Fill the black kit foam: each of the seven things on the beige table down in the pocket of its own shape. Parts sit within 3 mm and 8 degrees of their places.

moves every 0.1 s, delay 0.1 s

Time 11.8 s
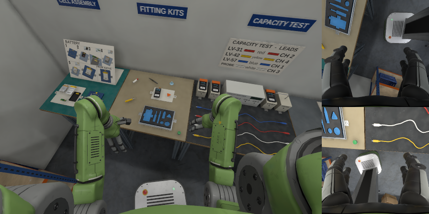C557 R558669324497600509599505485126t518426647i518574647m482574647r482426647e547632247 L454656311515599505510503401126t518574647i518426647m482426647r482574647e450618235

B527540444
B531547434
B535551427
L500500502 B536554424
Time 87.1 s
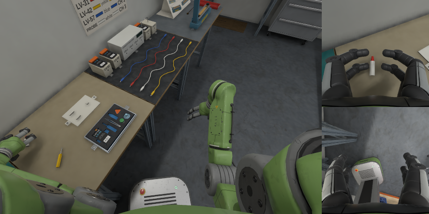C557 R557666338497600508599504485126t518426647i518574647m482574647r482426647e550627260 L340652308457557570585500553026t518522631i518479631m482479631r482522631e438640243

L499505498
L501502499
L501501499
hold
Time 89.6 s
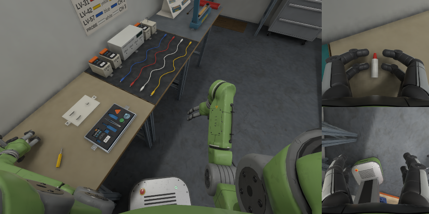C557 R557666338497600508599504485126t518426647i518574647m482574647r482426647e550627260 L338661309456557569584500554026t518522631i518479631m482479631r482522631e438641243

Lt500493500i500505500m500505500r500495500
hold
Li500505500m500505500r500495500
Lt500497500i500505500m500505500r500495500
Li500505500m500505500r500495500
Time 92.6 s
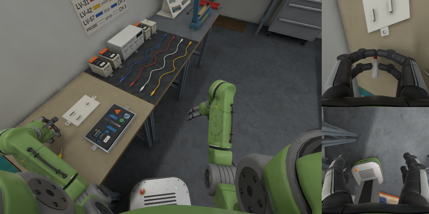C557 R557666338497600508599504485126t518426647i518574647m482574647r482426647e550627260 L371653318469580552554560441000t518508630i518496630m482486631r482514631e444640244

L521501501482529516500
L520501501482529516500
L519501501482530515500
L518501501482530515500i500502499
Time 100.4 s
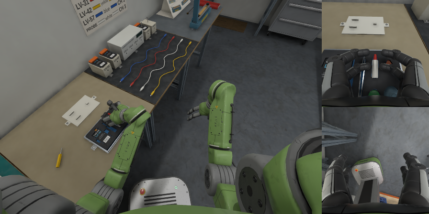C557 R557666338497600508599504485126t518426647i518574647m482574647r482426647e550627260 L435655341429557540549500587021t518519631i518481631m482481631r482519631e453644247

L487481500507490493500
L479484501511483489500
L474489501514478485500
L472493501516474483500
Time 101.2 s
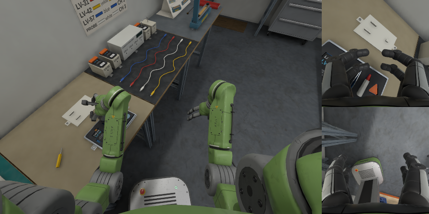C557 R557666338497600508599504485126t518426647i518574647m482574647r482426647e550627260 L419647341434571525493461592025t518520631i518479631m482479631r482520631e453640258

L480500499518471485500
L482500498518471485500
L483500498518471485500
L485501497517470485500
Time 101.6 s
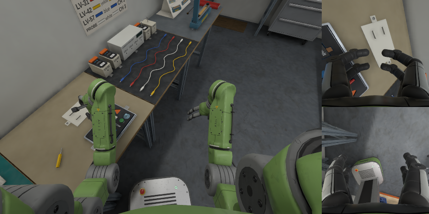C557 R557666338497600508599504485126t518426647i518574647m482574647r482426647e550627260 L410647341442579519449446567025t518520631i518479631m482479631r482520631e449638263

L486501497517470486500
L487501496517470486500
L489501495516469486500
L490501495516469486500
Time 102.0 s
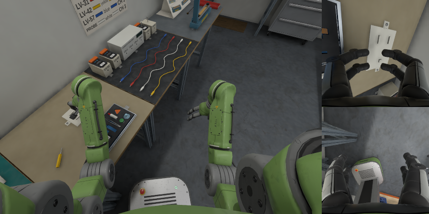C557 R557666338497600508599504485126t518426647i518574647m482574647r482426647e550627260 L405648340452586516417449524025t518520631i518479631m482479631r482520631e446635265

L491501494515469486500
L491501493515469486500
L492501492514469485500e493497497
L493500492513468485500
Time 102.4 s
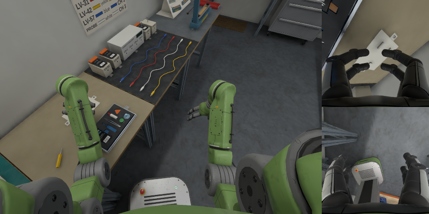C557 R557666338497600508599504485126t518426647i518574647m482574647r482426647e550627260 L401649338463591517409468475025t518520631i518479631m482479631r482520631e443632264

L494499491512468486500
L495500489512468486500
L495500488512468485500
L495499488511467485500
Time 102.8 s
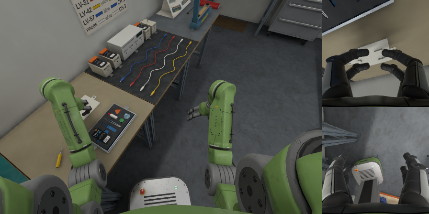C557 R557666338497600508599504485126t518426647i518574647m482574647r482426647e550627260 L399649335473594519423491437025t518520631i518479631m482479631r482520631e441630262

L495499487510467485500
L496498486509467485500
L496499484509468485500
L496498482509467485500
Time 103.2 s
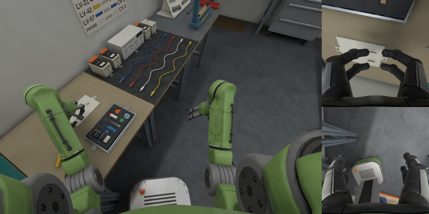C557 R557666338497600508599504485126t518426647i518574647m482574647r482426647e550627260 L397649330484596524462516409025t518520631i518479631m482479631r482520631e440627257

L496499481508467484500e503498485
L495499480507467484500
L495499479507467484500
L495499477507467484500
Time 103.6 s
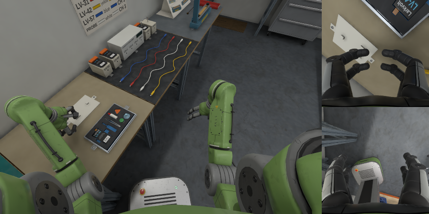C557 R557666338497600508599504485126t518426647i518574647m482574647r482426647e550627260 L395649322494595531519531407025t518520631i518479631m482479631r482520631e442626250

L495499475507467485500
L494500473506467485500e513499484
L494501472506467485500e513501486
L494502471506467485500e516501486
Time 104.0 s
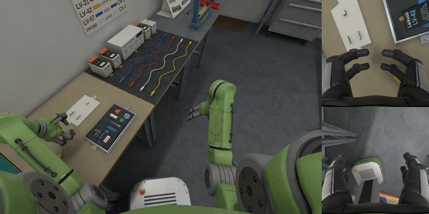C557 R557666338497600508599504485126t518426647i518574647m482574647r482426647e550627260 L394648314498593538561531427025t518520631i518479631m482479631r482520631e446624243

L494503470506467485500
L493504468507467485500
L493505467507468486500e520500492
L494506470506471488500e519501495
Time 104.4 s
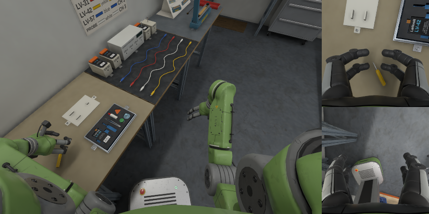C557 R557666338497600508599504485126t518426647i518574647m482574647r482426647e550627260 L391649302499589545593518468025t518520631i518479631m482479631r482520631e454624237

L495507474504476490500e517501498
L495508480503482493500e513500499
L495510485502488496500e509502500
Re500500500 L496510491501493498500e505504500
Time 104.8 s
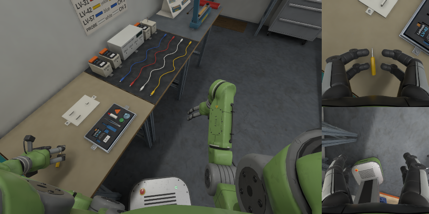C557 R557666338497600508599504485126t518426647i518574647m482574647r482426647e550627260 L388652290494585552600502509025t518520631i518479631m482479631r482520631e461624236

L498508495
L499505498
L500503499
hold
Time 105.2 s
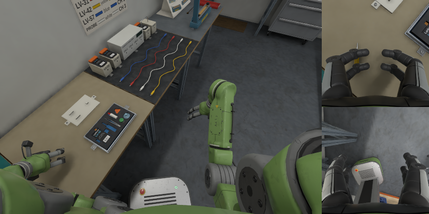C557 R557665338497600508599504485126t518426647i518574647m482574647r482426647e550627260 L386655287492585552599499516025t518520631i518479631m482479631r482520631e463625236

hold
hold
L494497498
L487494497
L479491495
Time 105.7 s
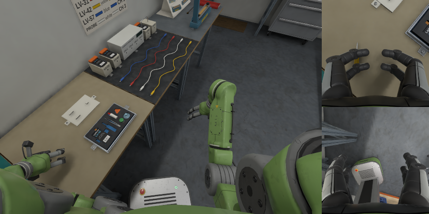C557 R557665338497600508599504485126t518426647i518574647m482574647r482426647e550627260 L386655287492585552599500516025t518520631i518479631m482479631r482520631e462625237

L474491494500499501500
L475496494
L481503495
L490507497
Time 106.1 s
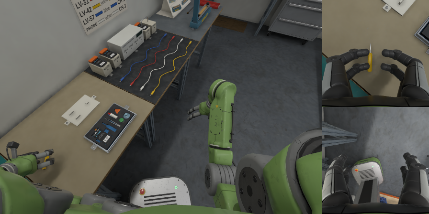C557 R557665338497600508599504485126t518426647i518574647m482574647r482426647e550627260 L376652285491585552599500516025t518520631i518479631m482479631r482520631e453624239

L496507498
L500505499
hold
hold
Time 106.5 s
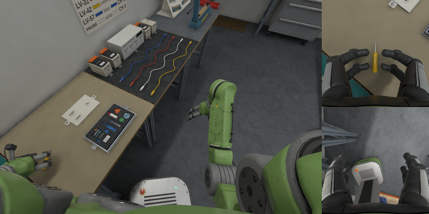C557 R557665338497600508599504485126t518426647i518574647m482574647r482426647e550627260 L373655285491585552599500516025t518520631i518479631m482479631r482520631e451625239

L500500499
hold
hold
L500503502
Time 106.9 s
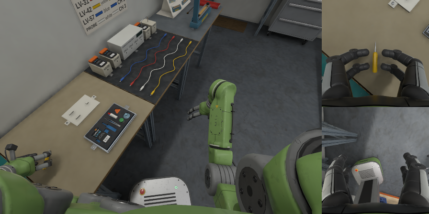C557 R557665338497600508599504485126t518426647i518574647m482574647r482426647e550627260 L373656285491585552599501516025t518520631i518479631m482479631r482520631e451625239

L499507503501501500500
L499509503
L500509501
L501508500
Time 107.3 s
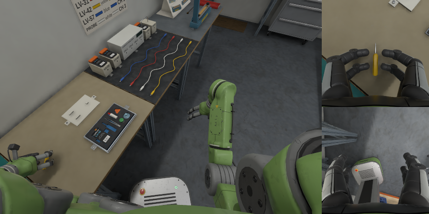C557 R557665338497600508599504485126t518426647i518574647m482574647r482426647e550627260 L373658286492585553599500515025t518520631i518479631m482479631r482520631e451626239

L500506499
L500504499
L500502499
hold
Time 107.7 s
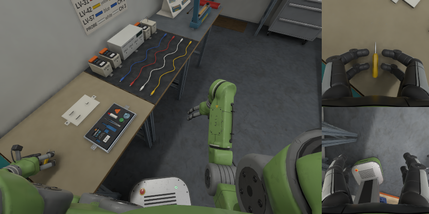C557 R557665338497600508599504485126t518426647i518574647m482574647r482426647e550627260 L373661286492585553599500515025t518520631i518479631m482479631r482520631e451627239

L500500500
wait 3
Lt500494500i500505500m500505500r500495500
hold
Li500505500m500505500r500495500
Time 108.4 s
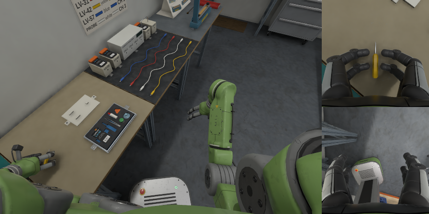C557 R557665338497600508599504485126t518426647i518574647m482574647r482426647e550627260 L373661286491585553599500515020t518517631i518481631m482481631r482518631e452627239

Lt500497500i500506500m500505500r500495500
Lt500498500i500505500m500505500r500495500
Lt500498500i500506500m500505500r500495500
Lt500497500i500506500m500505500r500495500
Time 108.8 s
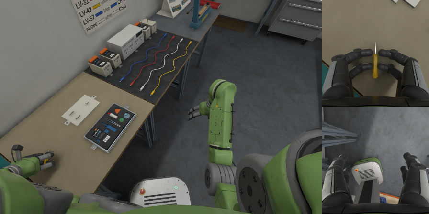C557 R557665338497600508599504485126t518426647i518574647m482574647r482426647e550627260 L373661286491585553599500516009t518513631i518488631m482487631r482513631e452627239

Lt500496500i500506500m500501500r500500499
Lt500496500i500506500m500500499r500500499
Lt500496500
Lt500496499
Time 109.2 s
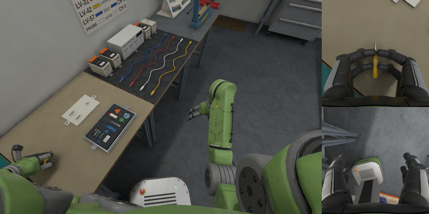C557 R557665338497600508599504485126t518426647i518574647m482574647r482426647e550627260 L373661286491585553599500516000t518509631i518494631m482488631r482513631e452627239

Lt500495500
L501496499t500499498i500505497m500504498r500496498
L501490499
L503485502499504502500t500499497i500506496m500505498r500495498
L508485508497512505500i500505497
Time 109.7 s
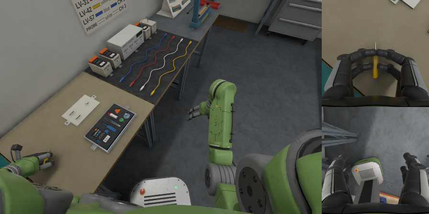C557 R557665338497600508599504485126t518426647i518574647m482574647r482426647e550627260 L373659286491585553599501516000t518508631i518495631m482488631r482512631e452626239

L512487514495521508500t500497499
L515490517494528511500
L515492518493532514500
L516494518493534515500t500498499i500504498
